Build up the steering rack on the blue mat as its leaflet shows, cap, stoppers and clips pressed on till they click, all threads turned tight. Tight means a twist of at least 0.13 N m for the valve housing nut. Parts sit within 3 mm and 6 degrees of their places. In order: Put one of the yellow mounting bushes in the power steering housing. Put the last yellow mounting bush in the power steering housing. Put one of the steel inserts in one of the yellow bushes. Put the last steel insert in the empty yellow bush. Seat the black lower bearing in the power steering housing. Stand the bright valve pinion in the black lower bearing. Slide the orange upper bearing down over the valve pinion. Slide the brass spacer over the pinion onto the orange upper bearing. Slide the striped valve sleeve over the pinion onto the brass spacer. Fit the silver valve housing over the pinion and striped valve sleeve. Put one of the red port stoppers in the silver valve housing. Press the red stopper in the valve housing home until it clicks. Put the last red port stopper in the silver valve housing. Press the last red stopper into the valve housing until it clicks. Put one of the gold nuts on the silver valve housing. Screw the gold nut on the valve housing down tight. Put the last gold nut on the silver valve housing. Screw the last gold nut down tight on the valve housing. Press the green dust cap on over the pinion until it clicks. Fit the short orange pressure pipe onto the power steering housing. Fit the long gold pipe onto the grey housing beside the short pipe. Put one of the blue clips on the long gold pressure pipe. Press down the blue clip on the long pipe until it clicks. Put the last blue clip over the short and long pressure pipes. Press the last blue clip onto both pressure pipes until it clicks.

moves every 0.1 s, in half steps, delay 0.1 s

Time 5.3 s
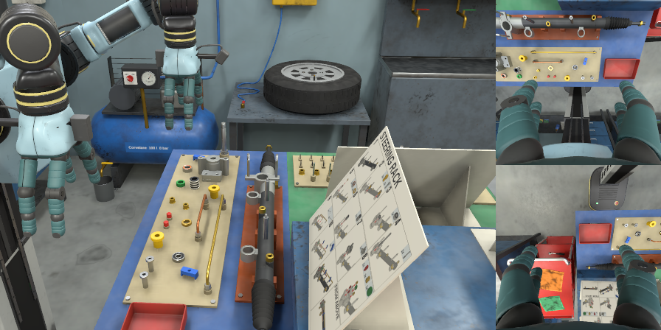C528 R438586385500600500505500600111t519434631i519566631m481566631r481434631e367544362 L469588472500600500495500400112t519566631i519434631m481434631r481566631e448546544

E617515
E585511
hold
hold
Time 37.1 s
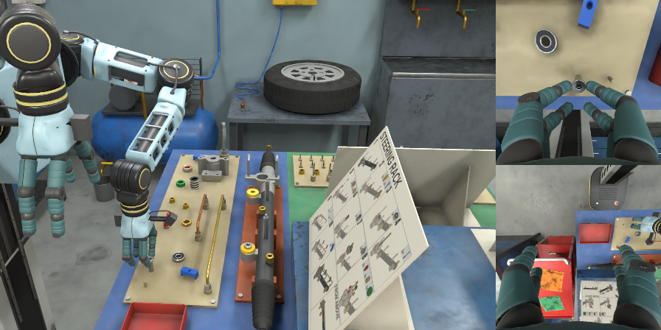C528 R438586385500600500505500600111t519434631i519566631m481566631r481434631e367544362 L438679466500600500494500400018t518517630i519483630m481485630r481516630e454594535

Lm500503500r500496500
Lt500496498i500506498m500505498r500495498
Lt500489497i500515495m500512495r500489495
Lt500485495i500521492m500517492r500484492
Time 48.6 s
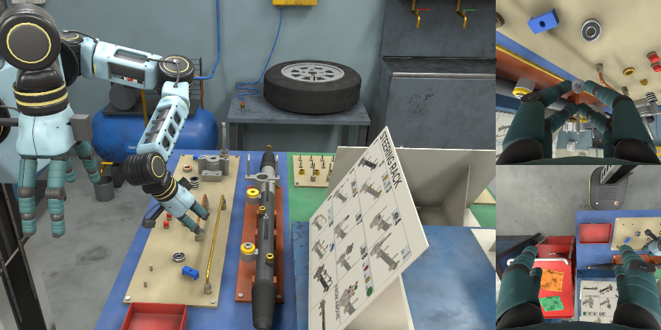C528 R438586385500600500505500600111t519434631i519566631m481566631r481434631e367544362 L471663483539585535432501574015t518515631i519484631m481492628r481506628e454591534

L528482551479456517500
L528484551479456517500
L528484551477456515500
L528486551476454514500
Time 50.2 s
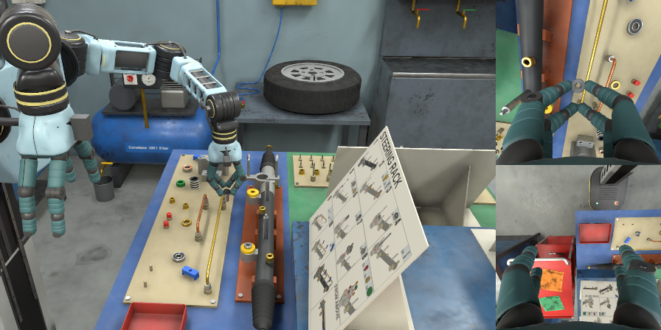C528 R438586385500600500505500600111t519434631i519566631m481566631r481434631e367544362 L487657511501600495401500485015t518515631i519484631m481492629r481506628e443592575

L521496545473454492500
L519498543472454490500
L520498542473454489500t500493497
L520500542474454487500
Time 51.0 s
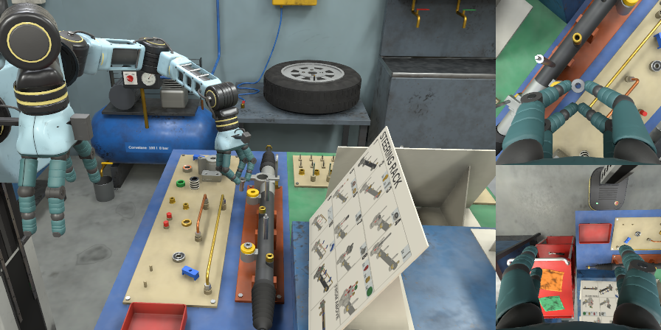C528 R438586386500600500505500600111t519434631i519566631m481566631r481434631e367544362 L494657523521594472420500440015t518515631i519484631m481493628r481506628e429592590

L521510538481454479500
L521516535481456479500
L517524529484464482500
L512528523487472484500t500492497i500514495m500504498r500496498
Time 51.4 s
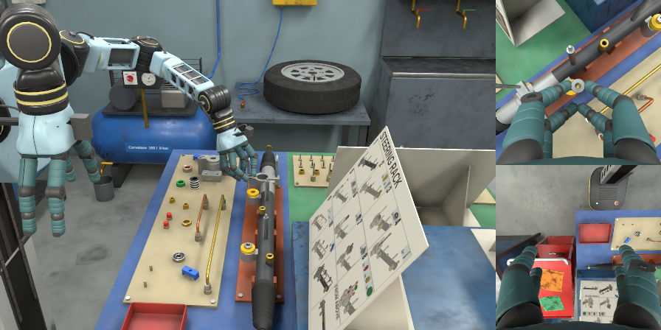C528 R438586386500600500505500600111t519434631i519566631m481566631r481434631e367544362 L498659529538588470437500422015t518515631i519484631m481493628r481506628e423593595

L506522515493482489500t500490496i500516493m500506497r500494497
Lt500489496i500518492m500508496r500492496
Lt500493498i500512496m500501500r500499500
hold
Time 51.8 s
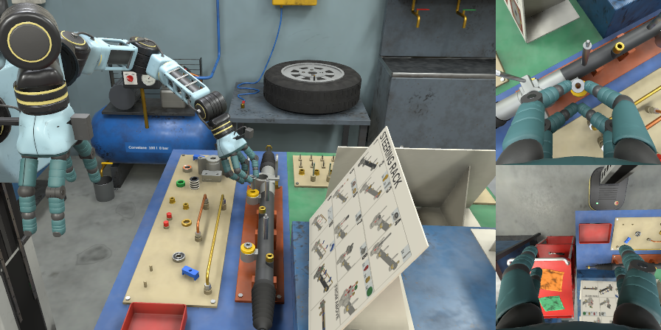C528 R438586386500600500505500600111t519434631i519566631m481566631r481434631e367544362 L500662531545584471445500416014t518514631i519484631m481493628r481506628e420594596

Li500511496
Lm500502499
hold
hold
L498498499
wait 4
L498500499
L497502497
L497504497
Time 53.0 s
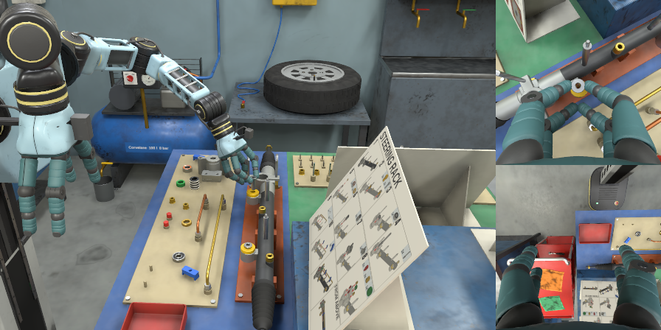C528 R438586386500600500505500600111t519434631i519566631m481566631r481434631e367544362 L500662531546584471446500416015t518515631i519484631m481493628r481506628e420594596

L497506497
L497506497
L498508499
L497508500
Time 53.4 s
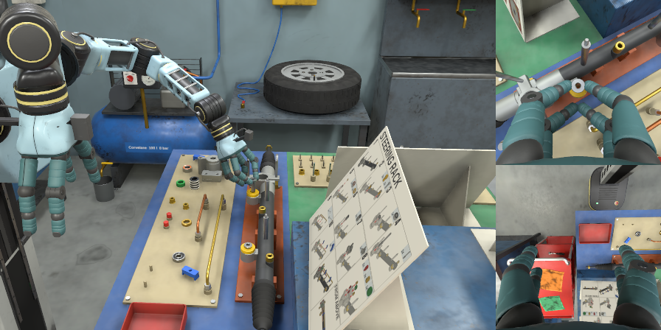C528 R438586386500600500505500600111t519434631i519566631m481566631r481434631e367544362 L500663531546584471446500416015t518515631i519484631m481493628r481506628e420595596

L497508500
L497508500
L497510500
L497512500t500492497i500513495m500503498r500497498
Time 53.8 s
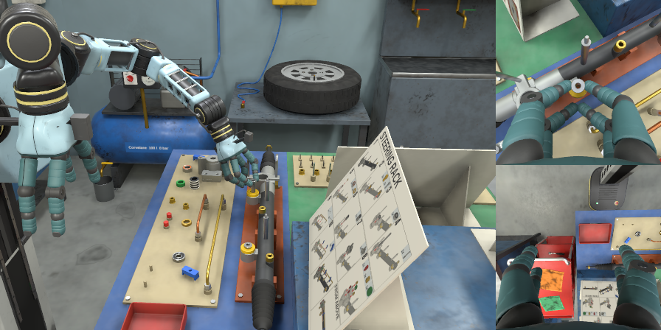C528 R438586386500600500505500600111t519434631i519566631m481566631r481434631e367544362 L500664530546584471446500416015t518515631i519484631m481493628r481506628e420595596

L499498502t500490496i500516494m500506497r500494497
L500492500i500514494
Lt500492497i500512495m500507497r500493497
hold
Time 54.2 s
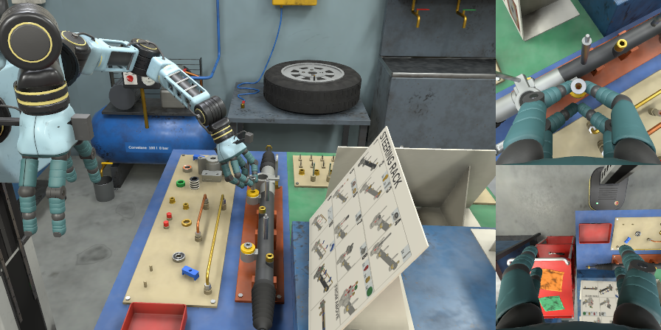C528 R439586386500600500505500600111t519434631i519566631m481566631r481434631e367544362 L500665531546584471446500416007t518511630i519489630m481493628r481506628e420595595

Li500512495
hold
L497496500t500495498i500508497m500502499r500498499
L496488502
L496482502
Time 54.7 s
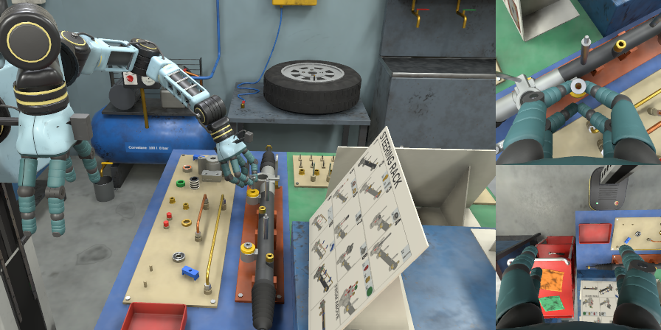C528 R438586386500600500505500600111t519434631i519566631m481566631r481434631e367544362 L500664530546584471446500416007t518511630i519489630m481493628r481505628e420595595

L496484502497500500500t500495499
hold
hold
L497498500500500500500
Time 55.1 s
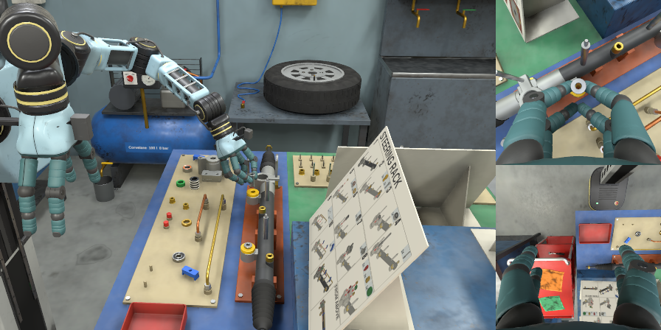C528 R438586386500600500505500600111t519434631i519566631m481566631r481434631e367544362 L500662531545584470446500416007t518511630i519488630m481493628r481506628e420594596

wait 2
L497500500
L500504500502500504500
L500508500502500507500
L500512500504500508500
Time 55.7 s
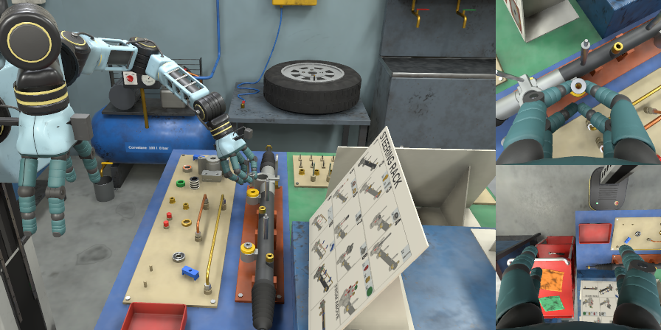C528 R438586386500600500505500600111t519434631i519566631m481566631r481434631e367544362 L500662531545584470446500416007t518511631i519488630m481493628r481506628e420594596

L498514499504500508500
L498514499505500507500
L498512499
L497512500
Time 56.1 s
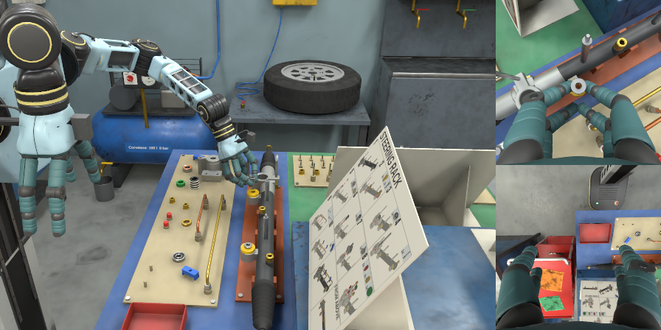C528 R439586386500600500505500600111t519434631i519566631m481566631r481434631e367544362 L500664531541587472446499416007t518511631i519488630m481493628r481506628e422595595

L499512502
L499512502
L499512502
L497512500
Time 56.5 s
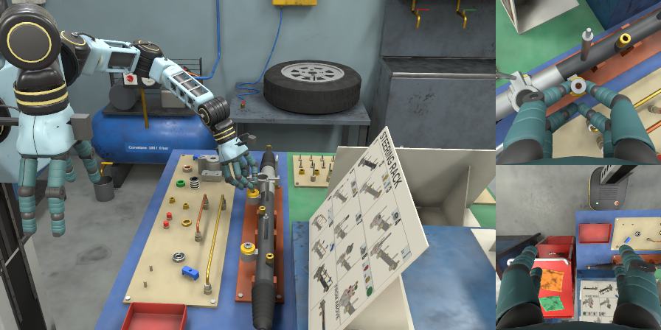C528 R438586386500600500505500600111t519434631i519566631m481566631r481434631e367544362 L500667531540587473446499416007t518511631i519488630m481493628r481506628e422596594

L497512500
L497510500
hold
hold
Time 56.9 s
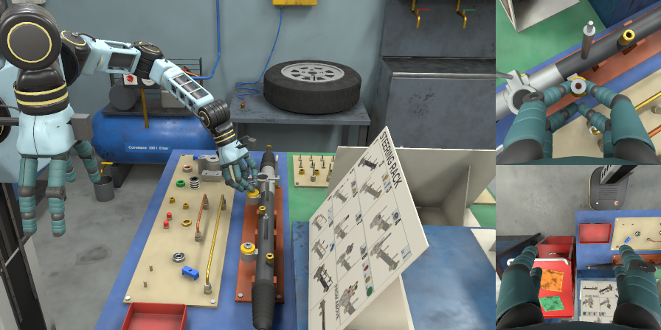C528 R438586386500600500505500600111t519434631i519566631m481566631r481434631e367544362 L500669531540587473446499416007t518511631i519488630m481493628r481506628e423597594

hold
hold
Lt500497499i500504499m500502500r500499500
Lt500499500i500501500m500501500r500499500
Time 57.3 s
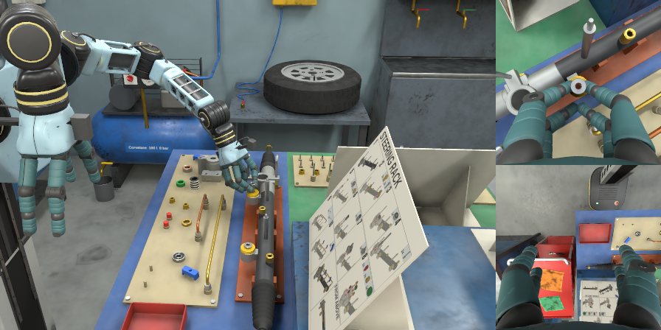C528 R438586386500600500505500600111t519434631i519566631m481566631r481434631e367544362 L500669531541587473446499416007t518511631i519488630m481493628r481506628e423597594

Lt500502500i500498500m500498500r500502500
Lt500504500i500496500m500496500r500504500
Lt500509500i500491500m500491501r500510501
Lt500509500i500491500m500490502r500512502
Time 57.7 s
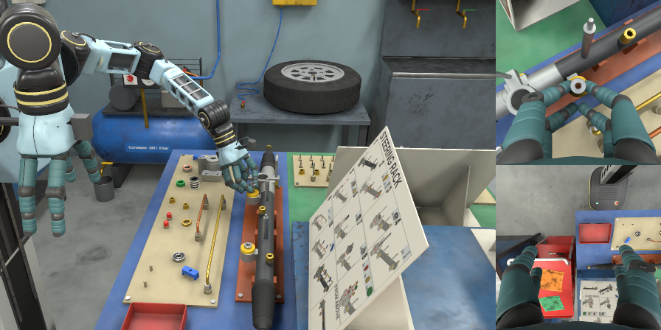C528 R438586386500600500505500600111t519434631i519566631m481566631r481434631e367544362 L500669531540587473446499416011t518513631i519486631m481491628r481508628e423597594

Lm500491502r500511502
Li500498500m500493501
Lr500504501
Lm500497501r500503501
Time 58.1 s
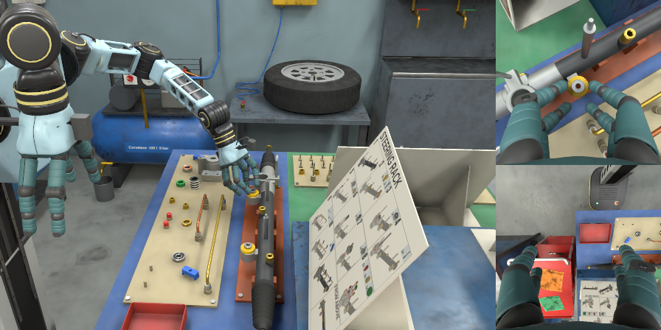C528 R438586386500600500505500600111t519434631i519566631m481566631r481434631e367544362 L500669531541587473446499416028t518522631i519478631m481481630r481519630e423597594

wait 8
L497498500
L497494500
L496490502
L495482503
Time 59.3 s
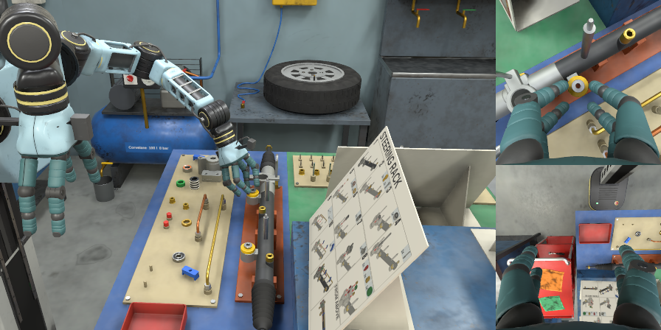C528 R438586386500600500505500600111t519434631i519566631m481566631r481434631e367544362 L500669531541587473446499416028t518522631i519478631m481478631r481522631e423597594

L492474504
L491464505
L491454505
L493442505
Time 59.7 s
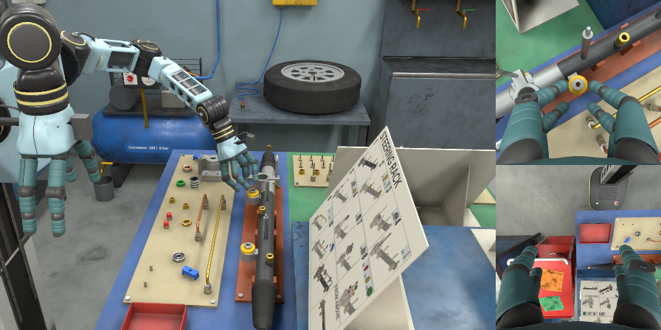C528 R438586386500600500505500600111t519434631i519566631m481566631r481434631e367544362 L499665531541587473446499416028t518522631i519478631m481478631r481522631e421595595

L496446502
L497462500
hold
L497492500
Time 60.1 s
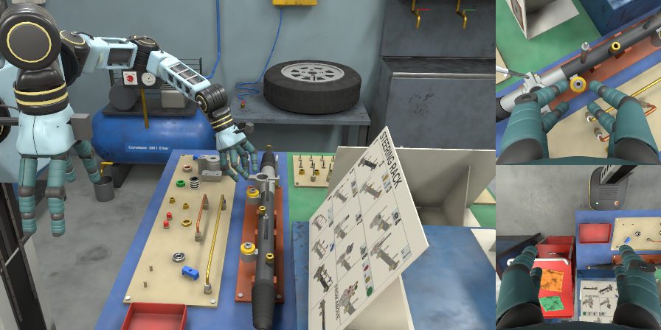C528 R438586386500600500505500600111t519434631i519566631m481566631r481434631e367544362 L498657532541587473446499416028t518522631i519478631m481478631r481522631e420593596

L497496500
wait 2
L497498500
L496492502
L496468502
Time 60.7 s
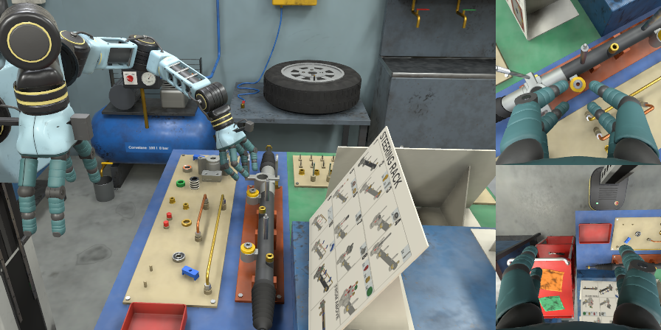C528 R438586386500600500505500600111t519434631i519566631m481566631r481434631e367544362 L498657532541587473446499416028t518522631i519478631m481478631r481522631e420592596

L496448502
L497450500
hold
hold
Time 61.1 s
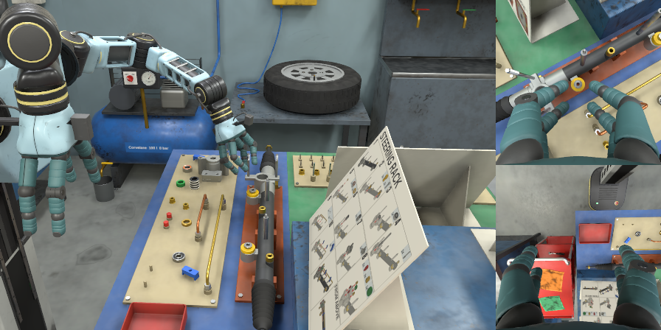C528 R438586386500600500505500600111t519434631i519566631m481566631r481434631e367544362 L498651532541587473446499416028t518522631i519478631m481478631r481522631e419590597

hold
hold
hold
Li500499500
Lt500506502i500493502m500494502r500507502
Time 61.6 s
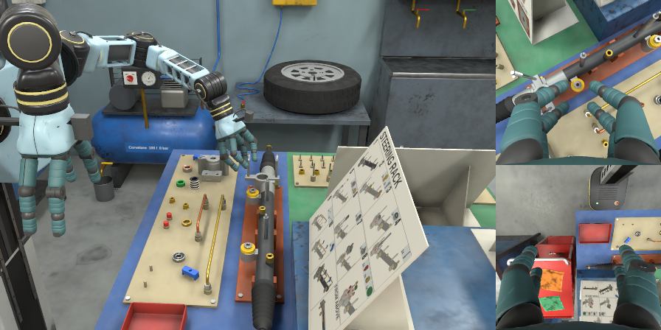C528 R438586386500600500505500600111t519434631i519566631m481566631r481434631e367544362 L498649532540587473446499416028t518522631i519478631m481478631r481522631e419590597

Lt500520504i500479504m500479504r500521504
Lt500531503i500465503m500465502r500535502
Lt500536498i500463498m500462498r500537498
Lt500526496i500472496m500472496r500528496
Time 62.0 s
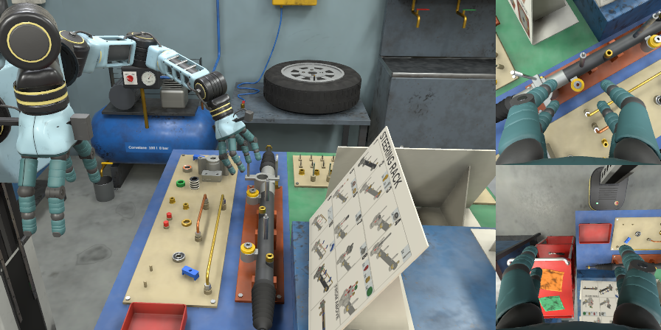C528 R438586386500600500505500600111t519434631i519566631m481566631r481434631e367544362 L498649532541587473446499416075t518546635i519455635m481455635r481545635e419590597

hold
hold
hold
L484494485502500504500t500495500i500506500m500505500r500495500
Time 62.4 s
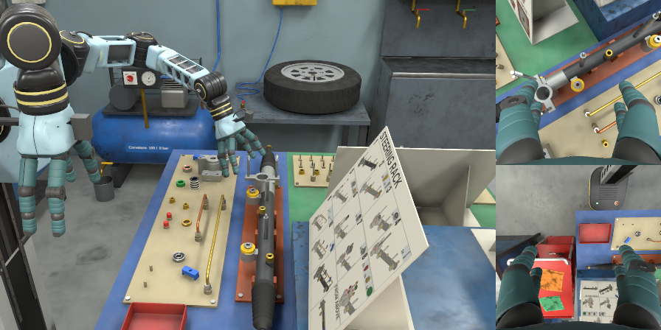C528 R438586386500600500505500600111t519434631i519566631m481566631r481434631e367544362 L498649532541587473446499416112t518566631i519434631m481435631r481566631e419590597

L468494464505502509500t500488500i500512500m500512500r500488500
L445502435509506515500t500488500i500512500
L428516414513508518500t500488500i500511500m500510500r500489500
L416530400515510523500t500488499i500511499m500510499r500490499e558518457
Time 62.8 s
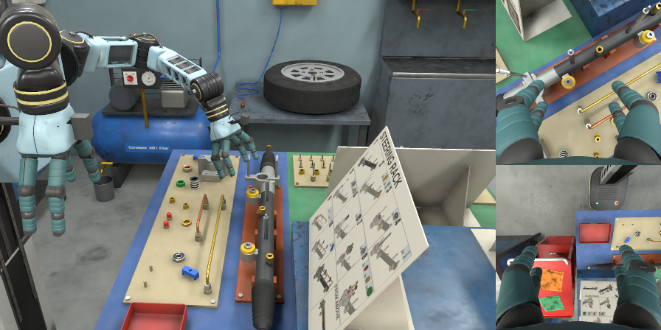C528 R438586386500600500505500600111t519434631i519566631m481566631r481434631e367544362 L493649526536590475445499417093t518554631i519445631m481445632r481555632e421591596

L412538396518510525500t500488494i500511497m500511499r500489499e566526443
L410544395518512525500t500487488i500512491m500511494r500489493
L411550397520512523500t500484483i500516485m500513487r500487487
L411556397518510522500t500487486i500515484m500516483r500484483
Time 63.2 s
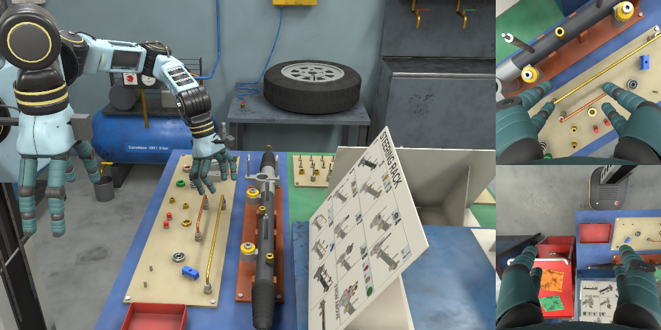C528 R438586385500600500505500600111t519434631i519566631m481566631r481434631e367544362 L479656510523596482440499420063t518538623i519459627m481457629r481543628e430594589

L412560399518510522500t500495494i500512487m500514485r500487485
L415566401518510522500t500497496i500505494m500504494r500495494
L418574404517510521500i500503496m500504495r500496495
L423584410516510518500t500498499i500501500m500501500r500499500
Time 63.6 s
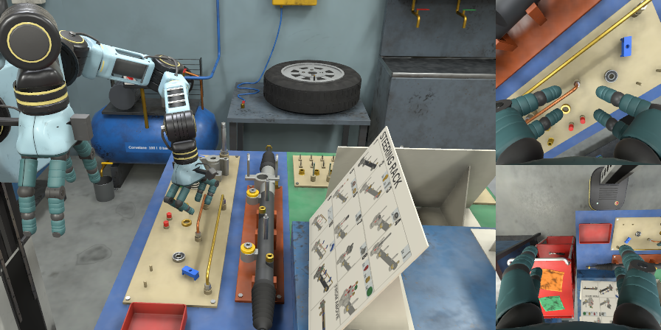C528 R438586385500600500505500600111t519434631i519566631m481566631r481434631e367544362 L466666494510599491436500423040t519528613i519472613m481471614r481529614e440602574

L430592421515508517500t500496498i500507497m500508496r500492496
L448588440511506512500t500498499i500502499m500502499r500498499
L463578463t500495498i500507497m500507497r500493497
L479552481t500502501i500497501m500498500r500502500
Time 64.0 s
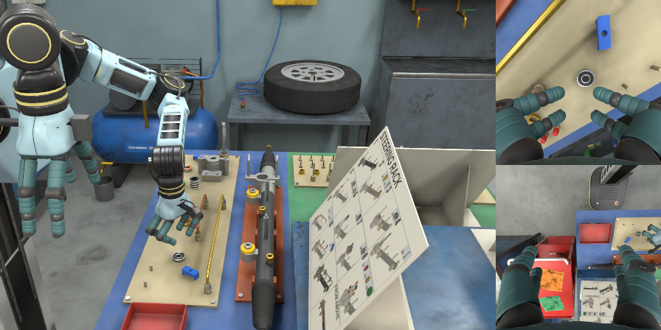C528 R438586385500600500505500600111t519434631i519566631m481566631r481434631e367544362 L456680482501600499433500426033t519525611i519476611m481475612r481525611e444610558

L489528494i500497501m500498500
hold
L499504502500500500500m500498500
Li500499500
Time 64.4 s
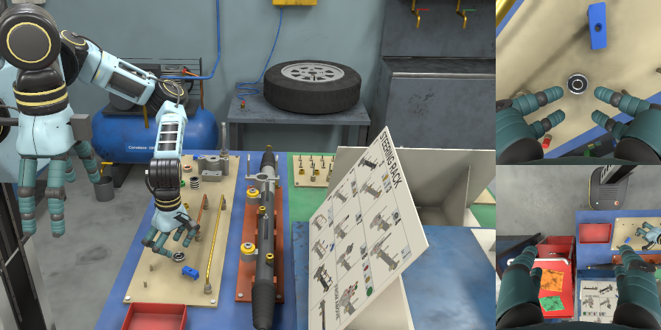C528 R438586385500600500505500600111t519434631i519566631m481566631r481434631e367544362 L454685480500600500432500426037t519527612i519474612m481474612r481526611e444613554

L499500502
L499500502
L499508504
L499518504500502500500
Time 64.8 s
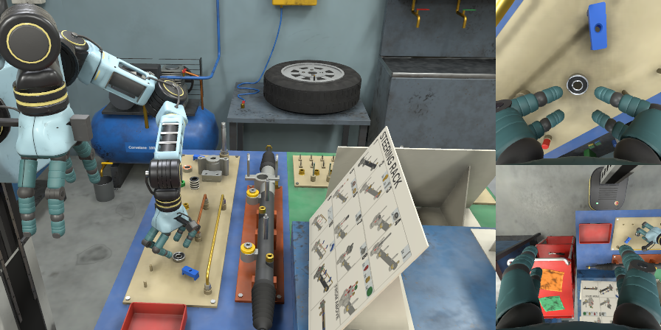C528 R438586385500600500505500600111t519434631i519566631m481566631r481434631e367544361 L454685480500600500432500426037t519527612i519473612m481473612r481526611e444613554

L499522504
L499522502
hold
L499508502
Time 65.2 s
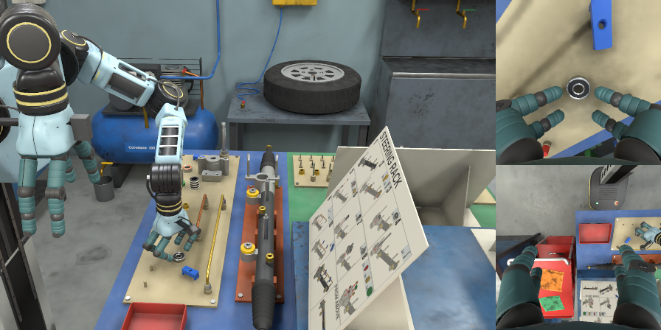C528 R438586385500600500505500600111t519434631i519566631m481566631r481434631e367544361 L455688480500600500432500427037t519527612i519473612m481473612r481526611e443614554

hold
hold
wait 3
L499500502t500491498i500509498m500509498r500491498
L499502502
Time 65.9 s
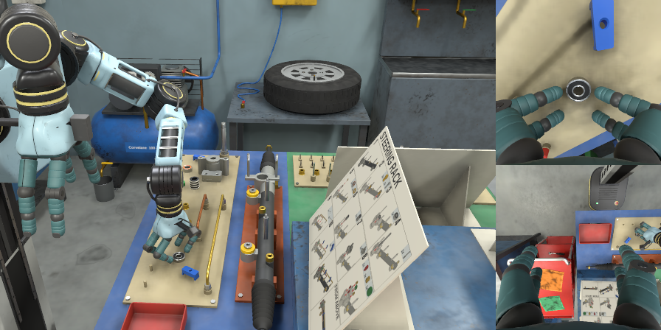C528 R438586385500600500505500600111t519434631i519566631m481566631r481434631e367544361 L455689480500600500432500427037t519527612i519474612m481473612r481526611e443614554

Lt500492498i500508498
Lt500496499i500507499m500507499r500494499
Lt500500499i500501499m500506499r500494499
Lt500497498i500504497m500503498r500497498
